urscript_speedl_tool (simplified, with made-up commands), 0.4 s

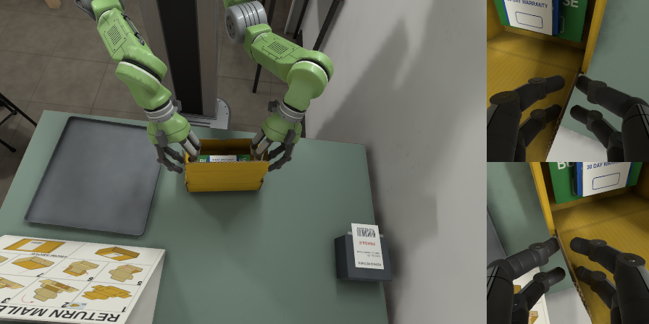R -85 654 284, 28 89 -37, 95 -30 -1, 9, tips 18 -15 146, 18 10 145, -18 15 146, -18 -11 145. L 120 653 296, -24 89 -40, 95 31 11, 10, tips 18 15 146, 18 -11 145, -18 -14 146, -18 11 145. Base. Camera 808, 9 91 41, 100 -10 0

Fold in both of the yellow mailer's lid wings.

right: speedl(in_tool([0.001, 0.016, 0.005, 0.09, -0.12, 0.25]), a=5)
right: rq_move(235)
right: set_thumb([0.000, -0.003, 0.003])
right: set_index([0.000, 0.004, 0.003])
right: set_middle([0.000, 0.003, 0.003])
right: set_ring([0.000, -0.007, 0.005])
left: speedl(in_tool([-0.001, -0.017, 0.007, -0.11, -0.14, -0.29]), a=5)
left: rq_move(234)
left: set_thumb([0.000, 0.002, 0.003])
left: set_index([0.000, -0.003, 0.002])
left: set_middle([0.000, -0.003, 0.003])
left: set_ring([0.000, 0.003, 0.002])
set_base([0.000, 0.000, 0.000])
